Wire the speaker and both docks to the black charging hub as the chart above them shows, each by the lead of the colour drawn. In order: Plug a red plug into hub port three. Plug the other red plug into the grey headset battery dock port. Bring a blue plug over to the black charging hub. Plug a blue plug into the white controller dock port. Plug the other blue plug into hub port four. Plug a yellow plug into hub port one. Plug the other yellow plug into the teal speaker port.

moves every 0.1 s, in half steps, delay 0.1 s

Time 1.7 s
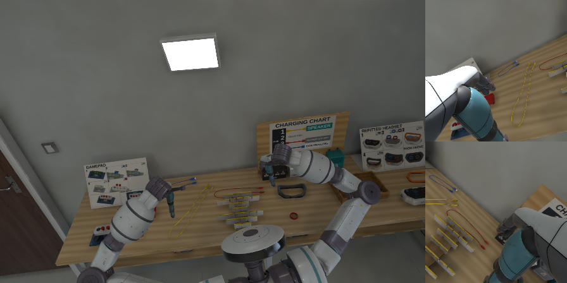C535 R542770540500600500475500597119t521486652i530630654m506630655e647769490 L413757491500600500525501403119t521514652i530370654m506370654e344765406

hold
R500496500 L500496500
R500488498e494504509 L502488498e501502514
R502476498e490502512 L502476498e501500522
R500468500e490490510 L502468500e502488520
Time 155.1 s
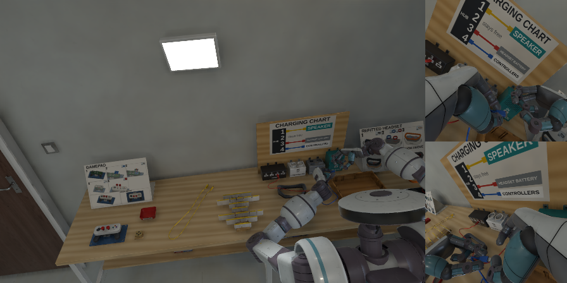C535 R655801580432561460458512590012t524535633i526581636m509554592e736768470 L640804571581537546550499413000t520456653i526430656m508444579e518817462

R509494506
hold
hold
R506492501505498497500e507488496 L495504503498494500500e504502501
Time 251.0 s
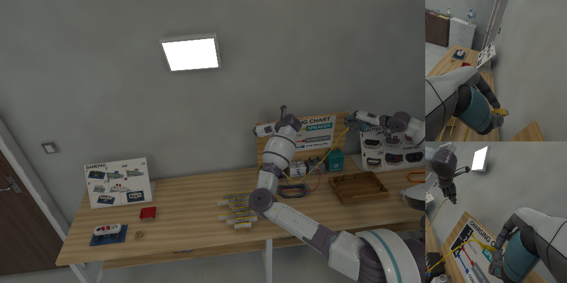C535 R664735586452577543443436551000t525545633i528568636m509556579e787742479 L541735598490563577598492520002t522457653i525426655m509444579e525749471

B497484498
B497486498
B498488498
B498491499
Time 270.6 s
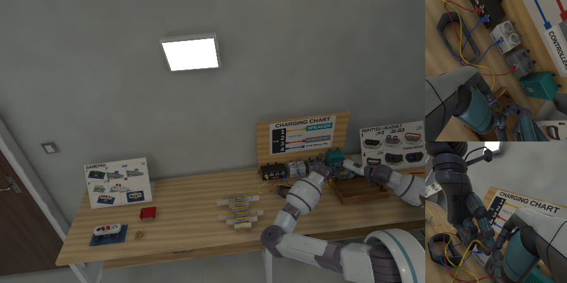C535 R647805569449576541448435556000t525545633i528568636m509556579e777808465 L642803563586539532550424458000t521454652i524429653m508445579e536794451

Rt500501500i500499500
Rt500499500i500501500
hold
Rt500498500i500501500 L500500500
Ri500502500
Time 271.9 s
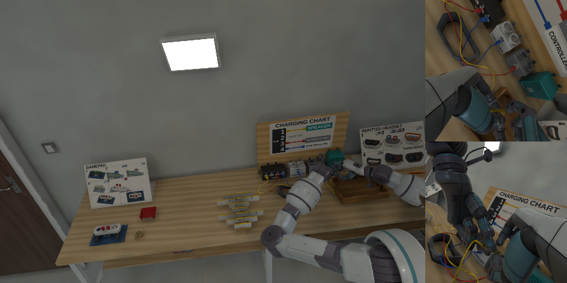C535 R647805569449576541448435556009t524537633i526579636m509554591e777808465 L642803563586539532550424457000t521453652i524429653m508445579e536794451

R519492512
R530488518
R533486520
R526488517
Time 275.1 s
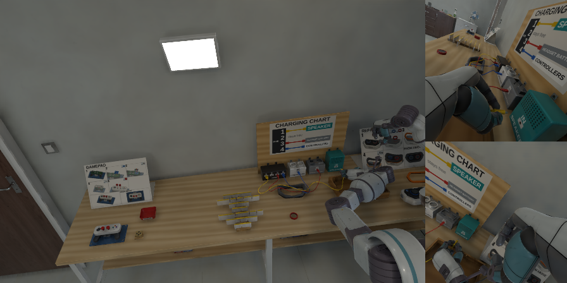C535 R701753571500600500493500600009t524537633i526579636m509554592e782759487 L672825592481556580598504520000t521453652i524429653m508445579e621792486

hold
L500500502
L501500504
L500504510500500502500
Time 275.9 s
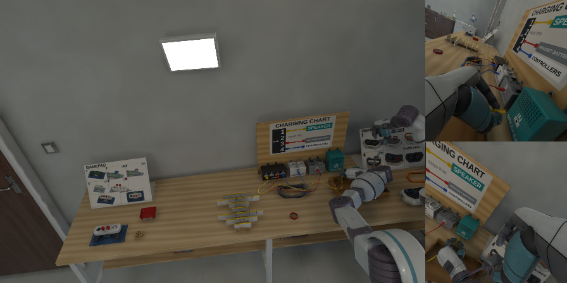C535 R700753571500600500493500600009t524537633i526579636m509554592e782759487 L671828598479555581598507520000t521453652i524429653m508445579e625791486

L497516525501500504500
L495510513
L497506505
hold
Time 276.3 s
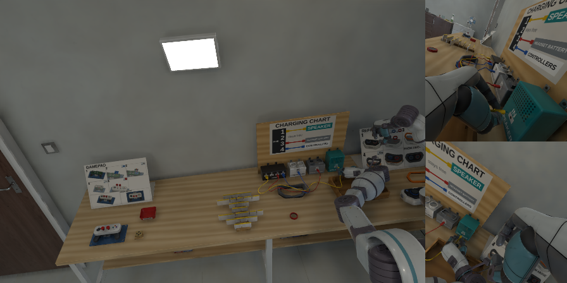C535 R700753571500600500493500600009t524537633i526579636m509554592e782759487 L670831603478555581597510520000t521453652i524429653m508445579e632790486

hold
hold
L498502502
L499504506
L502504508500502500500
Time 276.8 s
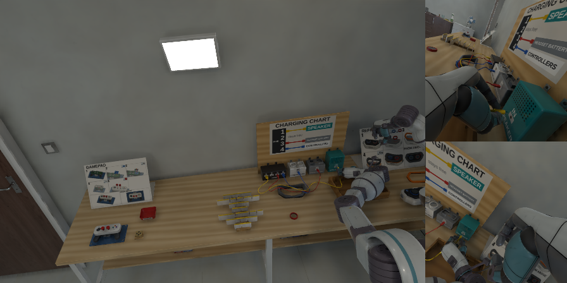C535 R700753571500600500493500600009t524537633i526579636m509554592e782759487 L670831603478555581598510520000t521453652i524429653m508445579e632790486

L504504507
L502506508
L502506508
L502504508
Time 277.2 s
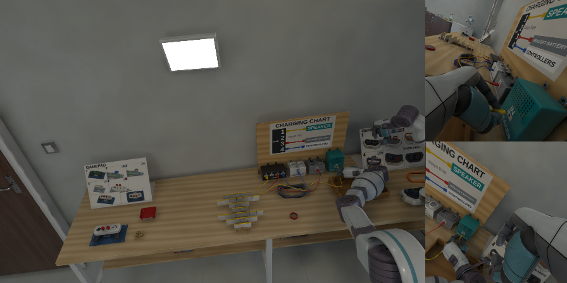C535 R700753571500600500493500600009t524537633i526579636m509554592e782759487 L671832605479555581598510519000t521453652i524429653m508445579e634790486

L502506508
L502506508
L499506506
L497504503
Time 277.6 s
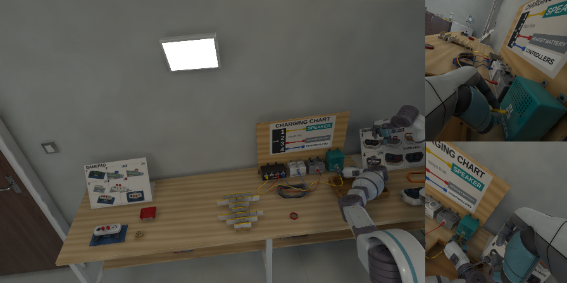C535 R700753571500600500493500600009t524537633i526579636m509554592e782759487 L671833607479555581598510519000t521453652i524429653m508445579e637789486

L497504503
L500500500
hold
hold
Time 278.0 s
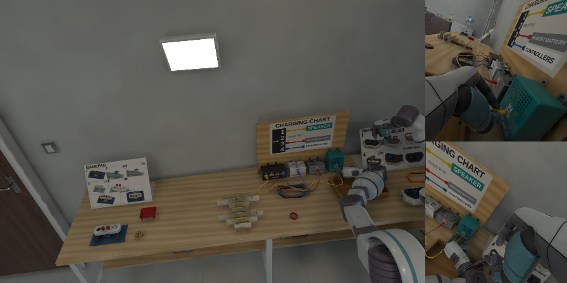C535 R700753571500600500493500600009t524537633i526579636m509554592e782759487 L671834607479555581598510519000t521453652i524429653m508445579e637789486

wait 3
L498502500
L496502501
L496504501
L497504503
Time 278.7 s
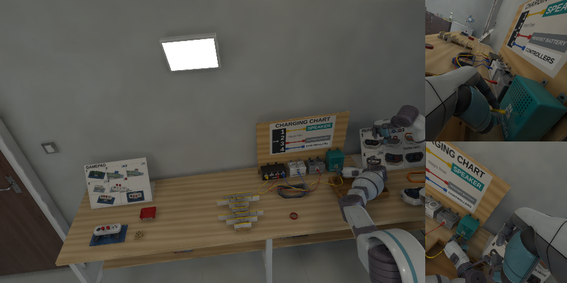C535 R700753571500600500493500600009t524537633i526579636m509554592e782759487 L671834607479555581598510519000t521453652i524429653m508445579e636789486

hold
L498504502
hold
hold
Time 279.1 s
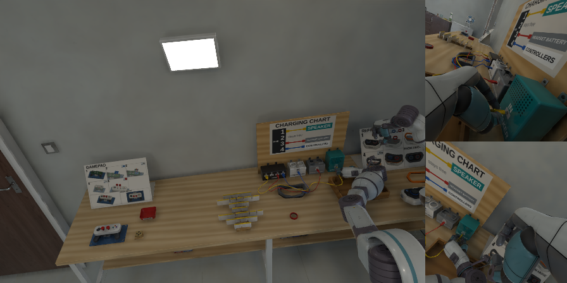C535 R700753571500600500493500600009t524537633i526579636m509554592e782759487 L670834607479555581598510519000t521453652i524429653m508445579e637789486

hold
L498502502501500506500
L498502502502500510500
L500500502502500510500
L501500504500502508500
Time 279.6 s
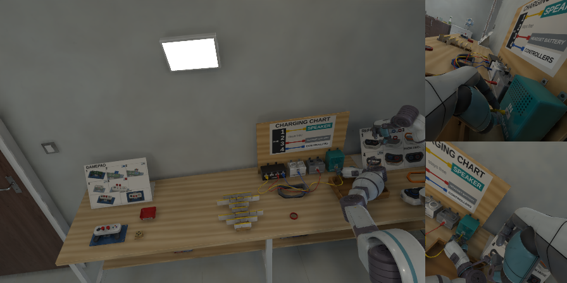C535 R700753571500600500493500600009t524537633i526579636m509554592e782759487 L670834607476554581597514519000t521453652i524429653m508445579e638789485

hold
hold
L498500502502500500500
hold
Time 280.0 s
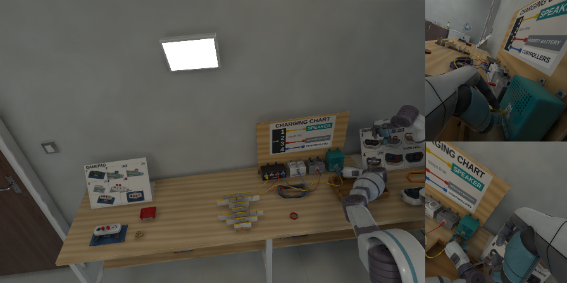C535 R700753571500600500493500600009t524537633i526579636m509554592e782759487 L670834607475554581597517518000t521453651i524429653m508445579e640789485

L500500502
hold
L501502506
hold
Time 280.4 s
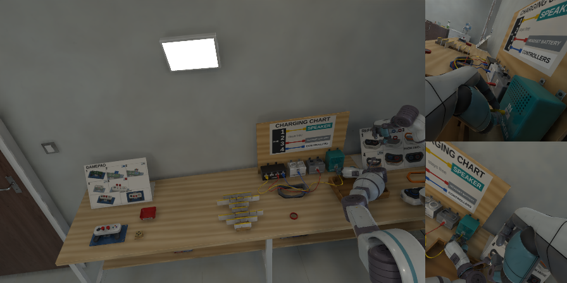C535 R700753571500600500493500600009t524537633i526579636m509554592e782759487 L670834607475553581597517519000t520453651i524429653m508445579e640789485

L500500508
hold
hold
hold
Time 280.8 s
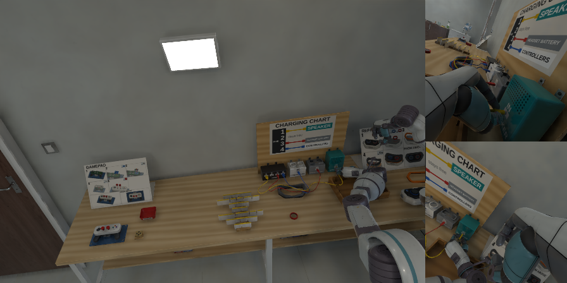C535 R700753571500600500493500600009t524537633i526579636m509554592e782759487 L670834608475553581597517519000t520453651i524429653m508445579e641788485

L499500506
L500500508
L501500512
L501502514
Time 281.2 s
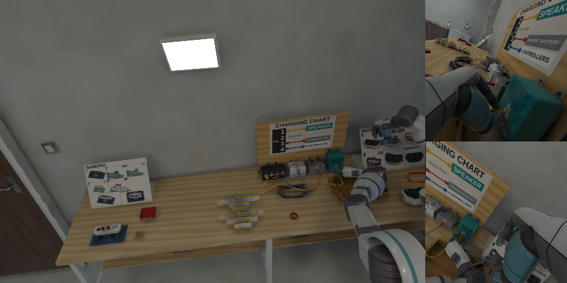C535 R700753571500600500493500600009t524537633i526579636m509554592e782759487 L670834608475553581597517519000t520453651i524429653m508445579e641788485

L499502515
L499500515
L497500517500500498500
hold
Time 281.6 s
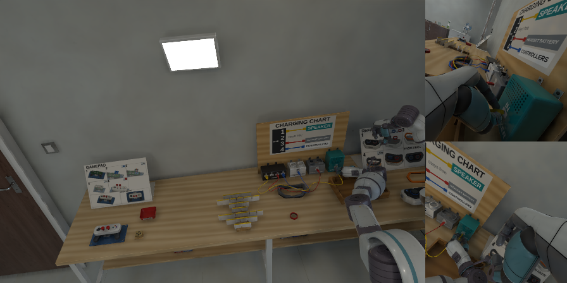C535 R700753570500600500493500600009t524537633i526579636m509554592e782759487 L670834609475553581597517519000t519452651i524429653m508445579e643788485

L499502513500500500500
hold
hold
hold
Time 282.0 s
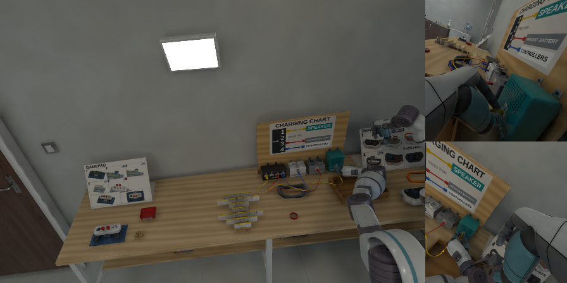C535 R700753570500600500493500600009t524537633i526579636m509554592e782759487 L670834610475553581597517519000t519452651i524428653m508445579e645787485

L499502504
L498502500
L497502497
L499502494500500502500
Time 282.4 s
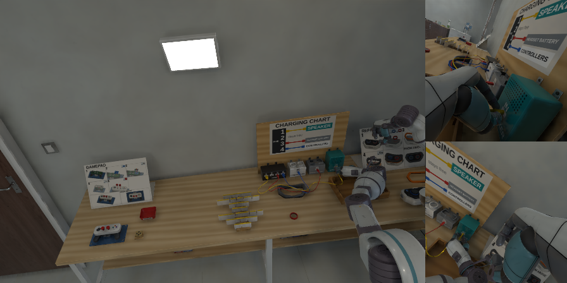C535 R700753571500600500493500600009t524537633i526579636m509554592e782759487 L670834610475553581597517519000t520453651i524429653m508445579e644787485

hold
L501500496
hold
L499500496
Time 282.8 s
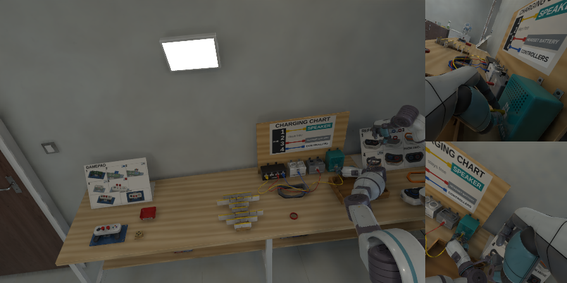C535 R701753571500600500493500600009t524537633i526579636m509554592e782759487 L670835609475553581597517519000t520453651i524429653m508445579e643788485

Lm500499499
L500500498t502490497i501510497m500500502
L502498498t501500500i500501500m500500505
L501492494t501507501i499495501m500501512
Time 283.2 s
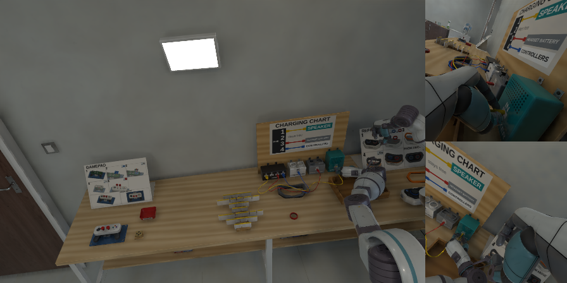C535 R700753571500600500493500600009t524537633i526579636m509554592e782759487 L670835609475553581597517519000t520453652i524429654m508445580e643788485

L499486488t501508502i499494501
L502474479t501507501i499494501
L502462471t501503501i500498501m500500503
L502446461m500500502e439496513
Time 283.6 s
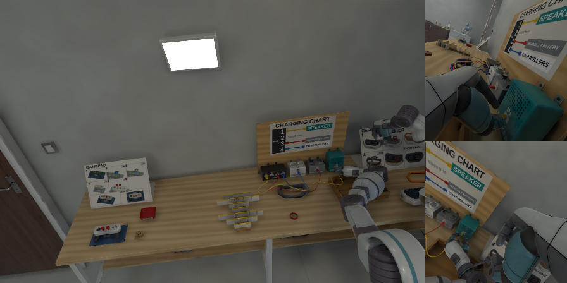C535 R700753571500600500493500600009t524537633i526579636m509554592e782759487 L670830606475553581597517519007t521461653i523422655m508446591e638789486

L502436453t500499500i500501500m500500502e437492513
L503428446e441490512
L506428443e454500506
L509442455500500500500e487550476
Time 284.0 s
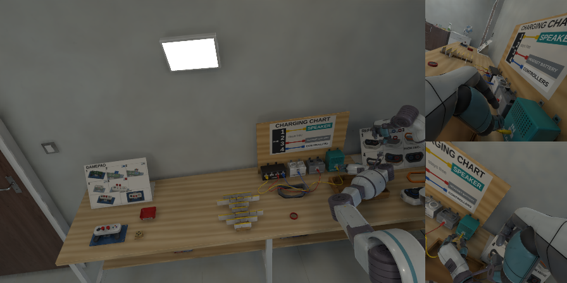C535 R700753571500600500493500600009t524537633i526579636m509554592e782759487 L671816595475553581597517519006t522461653i524423655m508446593e624788488

L506462468e515580456
L499474474e522570459
L501472475e521552465
L501474477e524546468
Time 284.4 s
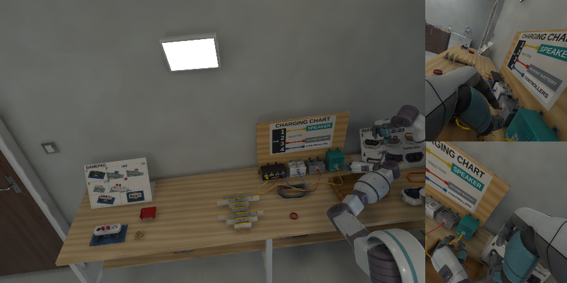C535 R701753571500600500493500600009t524537633i526579636m509554592e782759487 L672807588476554581597517518006t522461653i524423655m508446593e624800482

L503470475e526544468
L504466471e530542467
L503472475e523530475
hold
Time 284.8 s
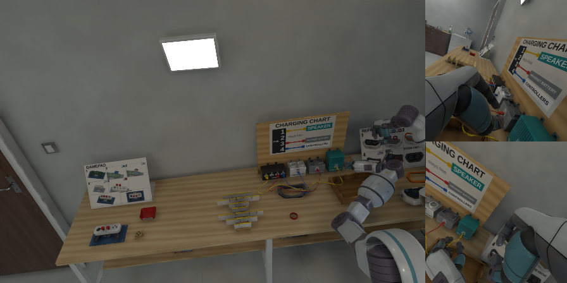C535 R700753571500600500493500600009t524537633i526579636m509554592e782759487 L672800582476554581597517518006t522461653i524423655m508446593e628809475

hold
hold
hold
hold
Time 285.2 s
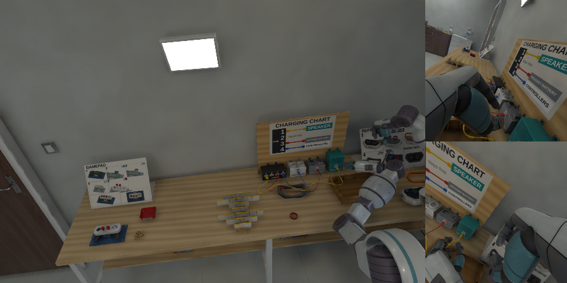C535 R700753571500600500493500600009t524537633i526579636m509554592e782759487 L672800581475553581597517519006t522461653i524423655m508446593e630811473

L502498500
hold
hold
hold
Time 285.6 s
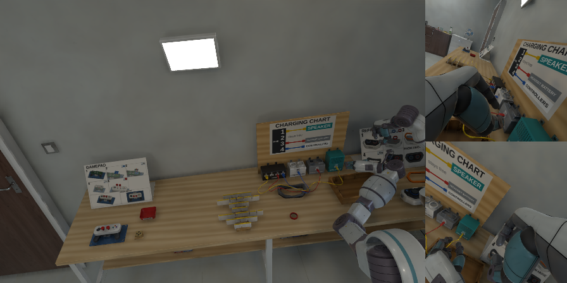C535 R700753571500600500493500600009t524537633i526579636m509554592e782759487 L672800581475553581597517519006t522461653i524423655m508446593e630811473

hold
hold
hold
hold
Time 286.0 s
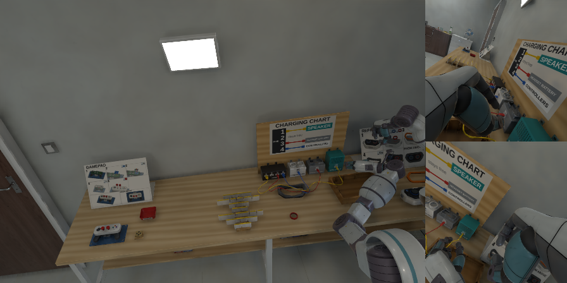C535 R700753571500600500493500600009t524537633i526579636m509554592e782759487 L672800581475553581597517519006t522461653i524423655m508446593e630811473

hold
hold
hold
hold
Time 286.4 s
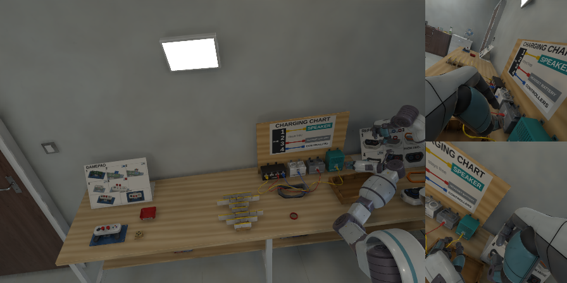C535 R700753571500600500493500600009t524537633i526579636m509554592e782759487 L672800581475553581597517519006t522461653i524423655m508446593e630811473

done
